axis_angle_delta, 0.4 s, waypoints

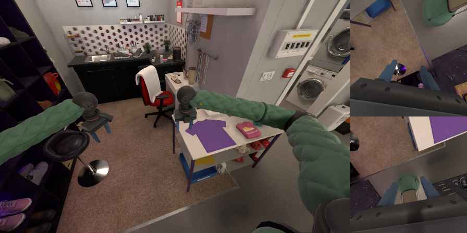R 633 -171 1197, 0 0 -100, -3 -100 0, 61. L 663 260 1197, -1 0 -100, -82 57 1, 61. Base. Head -12 40. Camera 149 -16 1709, 74 -16 -65, -21 -98 0

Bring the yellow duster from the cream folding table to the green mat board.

right position: 0.0 0.0 0.0
left position: 0.0 0.0 0.0
base: 5.0 -0.5 2.2
head: 0.2 -0.1
